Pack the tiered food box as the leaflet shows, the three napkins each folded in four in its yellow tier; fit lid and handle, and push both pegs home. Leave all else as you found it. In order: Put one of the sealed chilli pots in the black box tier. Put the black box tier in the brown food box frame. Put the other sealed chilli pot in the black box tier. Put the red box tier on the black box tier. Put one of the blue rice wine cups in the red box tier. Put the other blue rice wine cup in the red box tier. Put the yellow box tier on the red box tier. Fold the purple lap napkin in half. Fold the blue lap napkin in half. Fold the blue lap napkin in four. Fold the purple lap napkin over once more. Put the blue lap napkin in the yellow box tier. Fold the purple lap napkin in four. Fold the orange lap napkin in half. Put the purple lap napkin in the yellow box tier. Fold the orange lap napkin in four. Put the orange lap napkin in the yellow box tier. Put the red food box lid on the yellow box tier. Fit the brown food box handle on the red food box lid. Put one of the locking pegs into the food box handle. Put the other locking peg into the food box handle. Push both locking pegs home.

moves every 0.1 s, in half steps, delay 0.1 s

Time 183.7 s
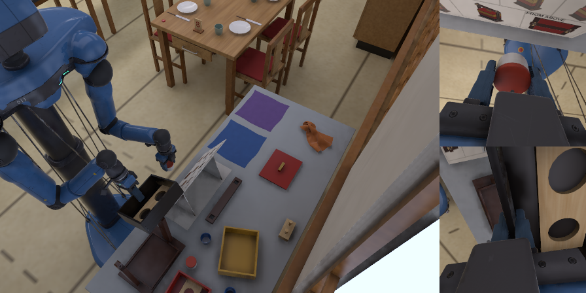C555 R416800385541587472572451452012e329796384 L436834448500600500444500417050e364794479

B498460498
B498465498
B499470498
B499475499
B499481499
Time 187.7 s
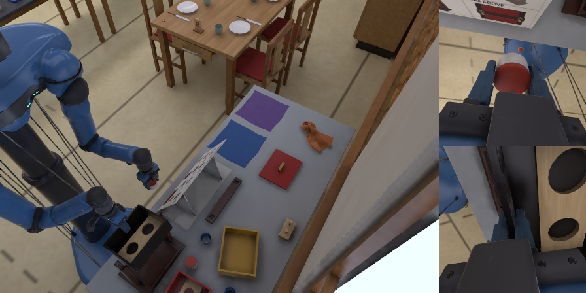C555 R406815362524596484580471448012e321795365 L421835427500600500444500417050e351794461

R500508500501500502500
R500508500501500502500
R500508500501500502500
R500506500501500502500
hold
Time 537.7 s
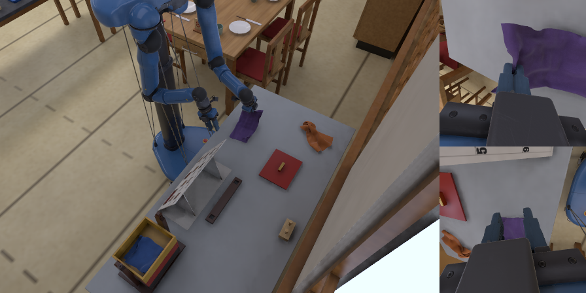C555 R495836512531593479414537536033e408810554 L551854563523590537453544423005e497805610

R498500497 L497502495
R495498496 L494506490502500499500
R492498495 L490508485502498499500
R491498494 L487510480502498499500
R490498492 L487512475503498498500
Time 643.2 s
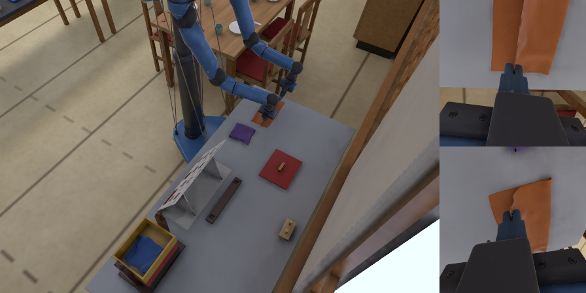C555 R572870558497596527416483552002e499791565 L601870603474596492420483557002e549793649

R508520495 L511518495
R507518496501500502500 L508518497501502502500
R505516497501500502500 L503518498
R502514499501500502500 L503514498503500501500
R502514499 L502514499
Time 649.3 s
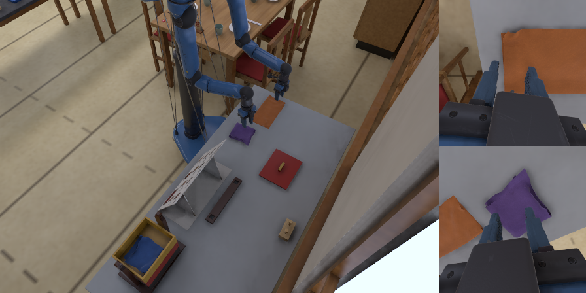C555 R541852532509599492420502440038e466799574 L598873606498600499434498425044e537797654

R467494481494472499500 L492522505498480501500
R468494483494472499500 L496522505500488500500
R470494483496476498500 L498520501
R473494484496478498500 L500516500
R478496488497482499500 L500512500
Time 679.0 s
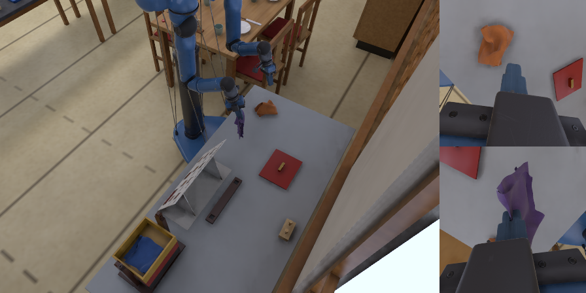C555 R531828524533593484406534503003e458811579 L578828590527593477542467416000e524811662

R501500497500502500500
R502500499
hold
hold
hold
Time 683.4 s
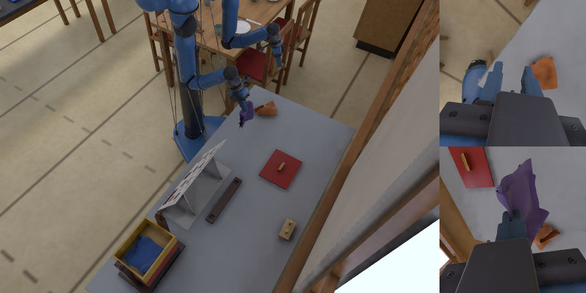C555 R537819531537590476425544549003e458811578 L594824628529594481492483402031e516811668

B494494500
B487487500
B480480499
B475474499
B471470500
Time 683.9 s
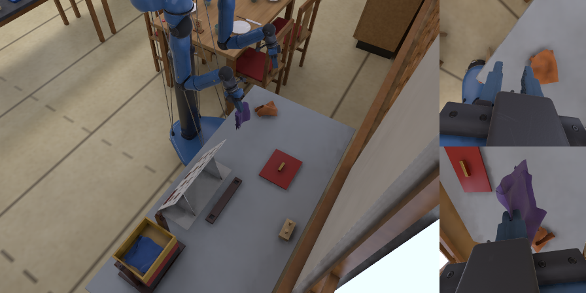C555 R526819529536590476425544550003e446811576 L584825626528594481492483402031e505811666

B468468500
B467467499
R503500501 L501500502 B468468499
B470470500
B474474500
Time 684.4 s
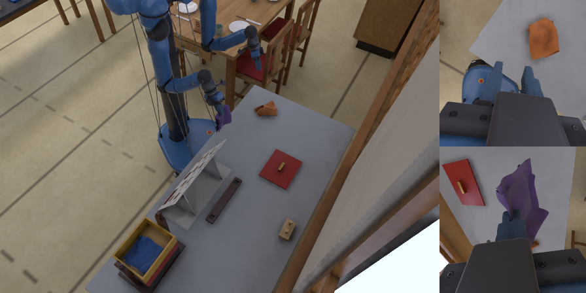C555 R503819524537590476425544550003e426811572 L560824621529594481492483402031e485811662

B478478499
B484484499
B491491500
B497496500
B500497500
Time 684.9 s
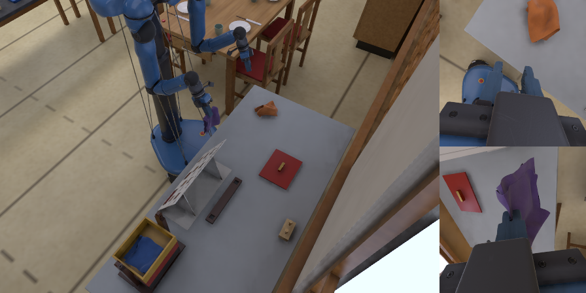C555 R490819521537590476425544550003e411811568 L547824618529594481492483402031e470811658

B501495500
B500491500
B499486500
B499482500
B500479500
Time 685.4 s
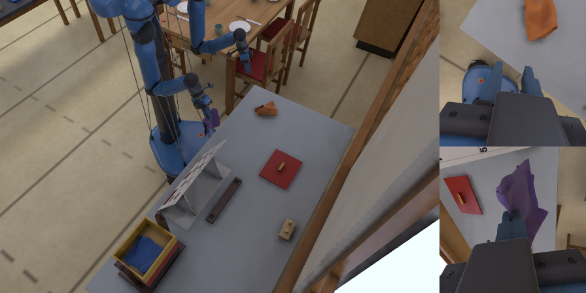C555 R487819517537590476425544550003e408811563 L545824613528594481492483402031e466811653

B500476501
B499473501
B499470501
B500467500
B500464500
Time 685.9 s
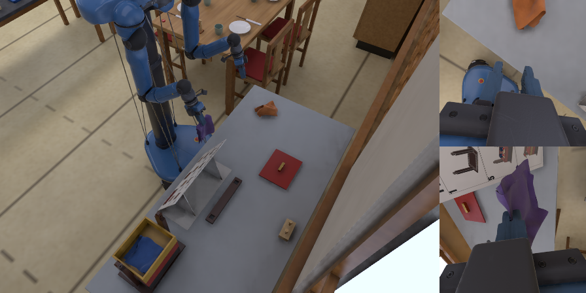C555 R479819504537590476425544550003e399811550 L536825601528594481492483402031e457811641

B499461501
B499458501
B499455501
B499453501
B499451501
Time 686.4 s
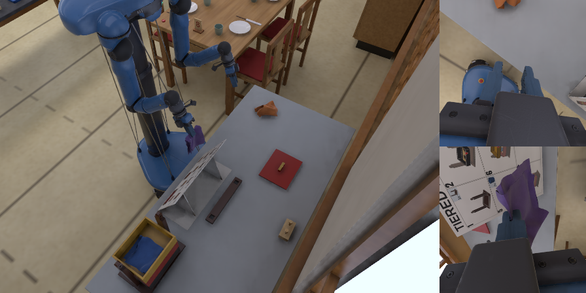C555 R467819486537590476425544549003e389811535 L524824583529594481492483402031e447811625

B499449501
B499447501
B499445500
B499444500
B499443501
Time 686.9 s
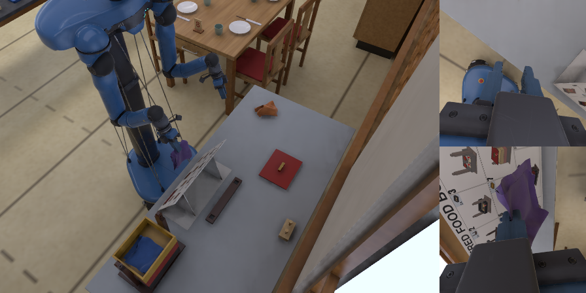C555 R450819462537590476425544549003e372811511 L507824559529594481493483402031e430811602

B499441501
B499440501
B499439501
B499439501
B499439501
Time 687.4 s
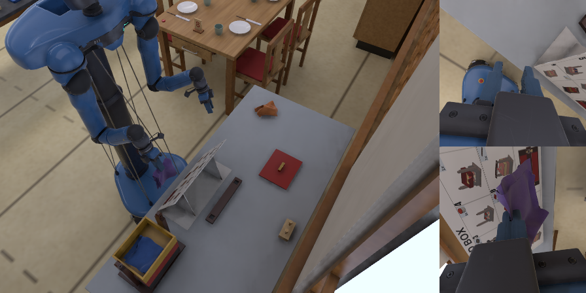C555 R432819435537590476425544549003e354811484 L488824532529594482493483402031e412811575

B499439501
B499439501
B499439501
B499440501
B499441501
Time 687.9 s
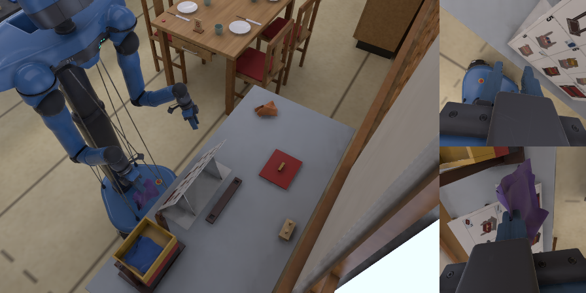C555 R412819404537590476424544549003e332811450 L468824502529594482493483402031e389811541

B499442501
B499443501
B499444501
B499446501
B499448501
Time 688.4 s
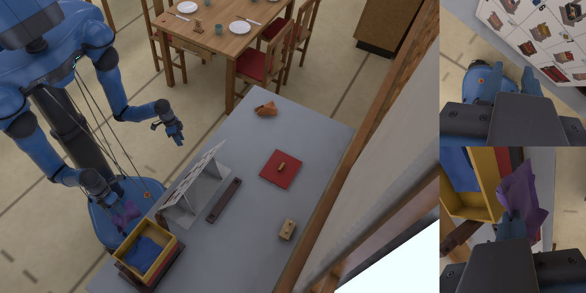C555 R394819378537590477424544548003e314811424 L450824476529594482494483402031e371811515

B499450501
R501498502 B499452501
B499454501
B499456501
B499459501
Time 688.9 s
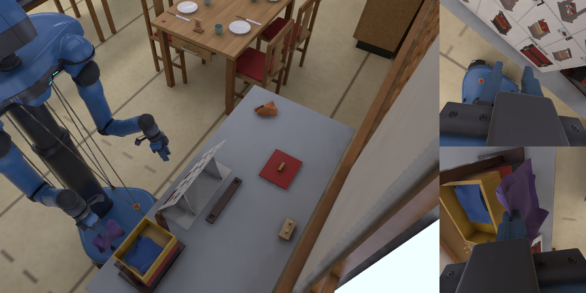C555 R381819358537590477424544548003e303811406 L437824456529594482494483402031e359811497

B499463500
B499465500
B500468501
B500471501
B499475500
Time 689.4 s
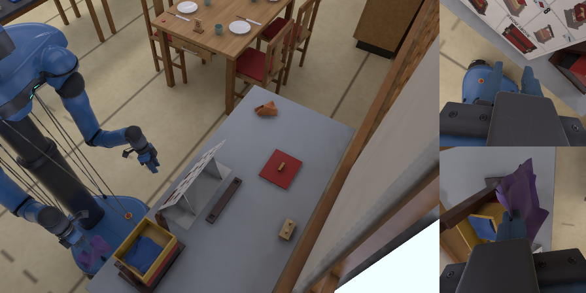C555 R370819340537590477424544548003e290811386 L425824439529594482494483402031e346811477

B499478500
B500481500
B500484500
B500488500
B500492501
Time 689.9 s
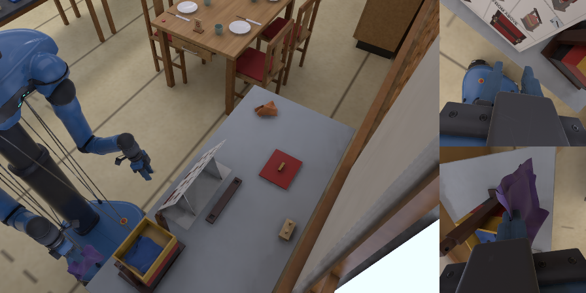C555 R364819332537590477424544548003e284811377 L419824430529594482494483402031e340811469

B500496501
hold
hold
hold
hold
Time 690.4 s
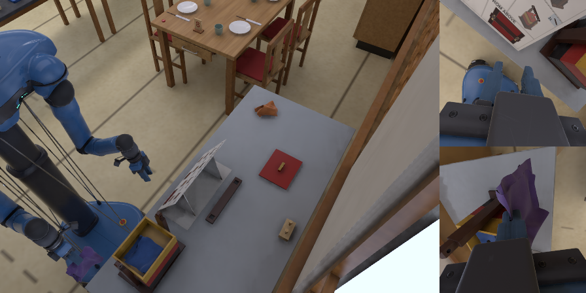C555 R364819332537590477424544548003e284811377 L419824430529594482495483402031e340811468

hold
hold
hold
hold
hold
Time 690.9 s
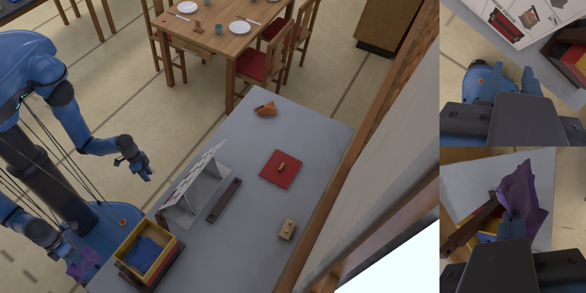C555 R364819332537590477424544548003e284811377 L419824430529594482495483402031e340811468

hold
hold
R507496508
R515494517
R522492524499500498500
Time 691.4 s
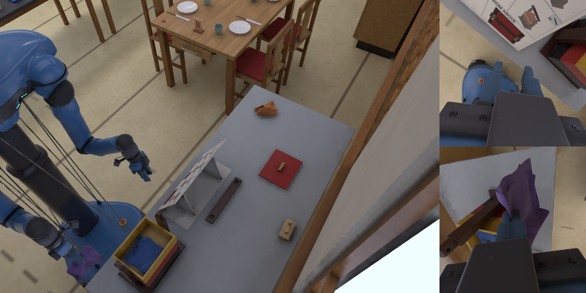C555 R365819333537590477424544548003e284811376 L419824430529594482495483402031e340811468

R525488529
R531486535499502498500
R534486538499502498500
R536486539500500496500
R535486539
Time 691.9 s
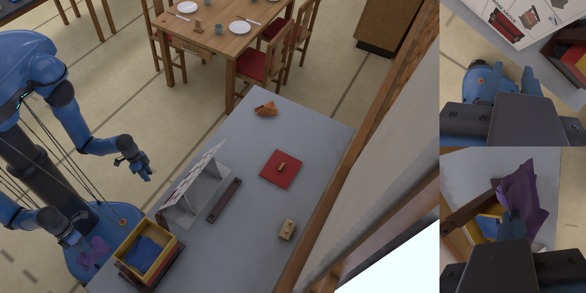C555 R374816342539589475425546548003e289811374 L419824430529594482495483402031e340811468

R536484539499500498500
R534486540499500498500
R536486539498502497500
R534486538
R536484537501500497500
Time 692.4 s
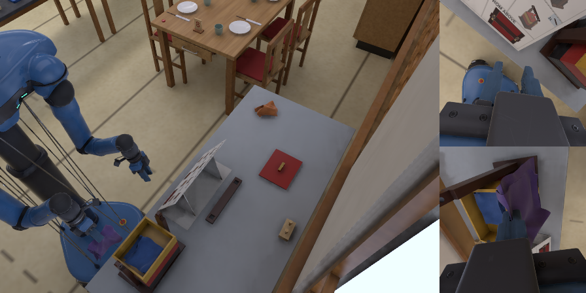C555 R384812353540588473427548548003e297811373 L419824430529594482495483402031e340811468

R540484534501500497500
R544486527
R547486520
R549486512
R551486504
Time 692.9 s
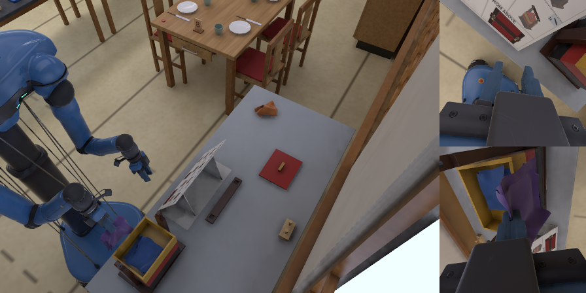C555 R397807360541587473427549548003e312808375 L419824430529594482495483402031e340811468

R553486498
R551488495501500502500
R550488493
R552488494
R552490494
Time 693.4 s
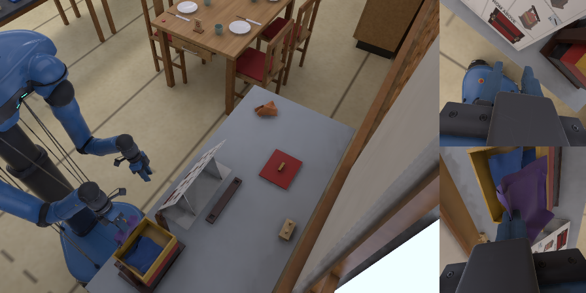C555 R410804359540588474427548548003e324804374 L419824430529594482495483402031e340811468

R552490489503500501500
R550490486
R550492482501500502500
R549494480501500502500
R547496476501500502500
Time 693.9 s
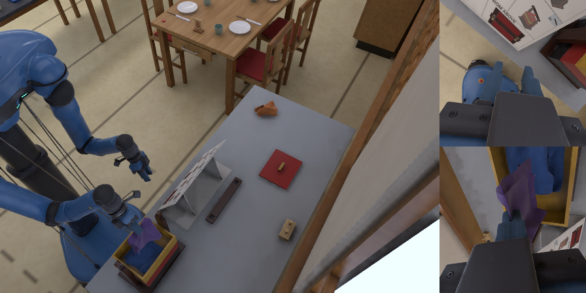C555 R426802354538589475426546549003e338796372 L419824430529594482495483402031e340811468

R546498475502500503500
R544498473
R543498471503500501500
R543498471504500502500
R543498471502500503500
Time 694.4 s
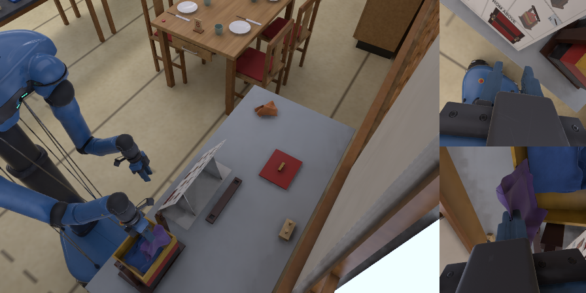C555 R438802347536590477424543550003e346790369 L419824430529594482495483402031e340811468

R546498472501500502500
R544500473501500502500
R543498471501500502500
R543498471502500503500
R544502473
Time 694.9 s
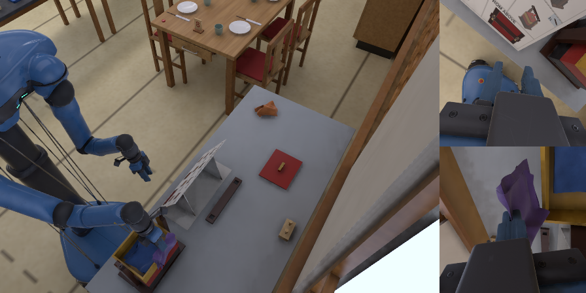C555 R450802339533592478423539550003e356779364 L419824430529594482495483402031e340811468

R538512477
R528522481
R515528491
R505530497501500497500
R500530500498500497500
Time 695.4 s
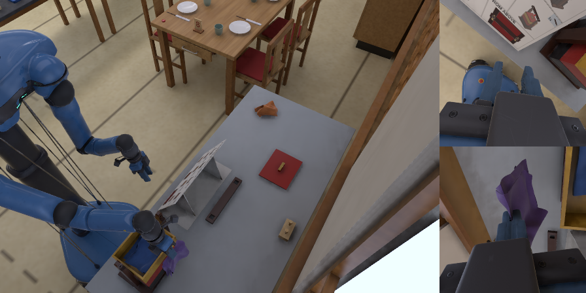C555 R458808334532592479423539550003e362771361 L419824430529594482495483402031e340811468

R497528502
R492524507499500498500
R486522508
R483518510
R479510512
